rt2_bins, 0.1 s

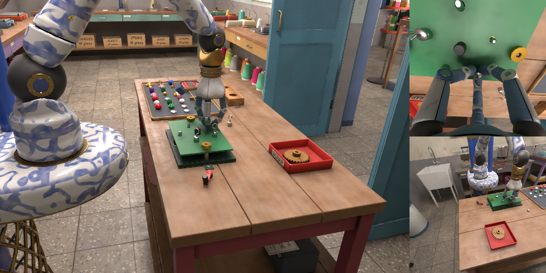R 479 125 907, 0 1 -100, 43 90 1, 8, tips 0 -12 144, 10 6 144, -12 7 144. Base. Camera 219 -740 1300, 25 87 -44, 96 -27 2

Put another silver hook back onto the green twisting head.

0 128 128 125 128 128 128 194 128 128 128 128 128 128 128 128 128 128 128 128
